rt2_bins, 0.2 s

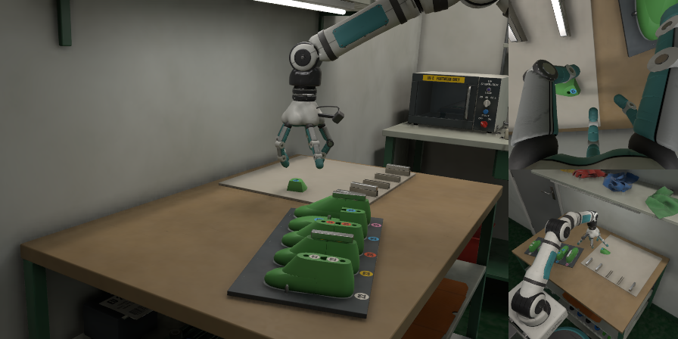R 721 172 108, -1 1 -100, 86 51 0, 76, tips 0 -46 147, 112 -36 130, 27 37 147, -27 37 146, -113 -37 129. Base. Camera 135 1314 385, 52 -82 -23, -84 -54 3

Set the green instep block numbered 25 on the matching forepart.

0 150 98 118 127 128 90 133 128 128 128 128 128 128 128 128 128 128 128 128 128 128 128 128 128 128
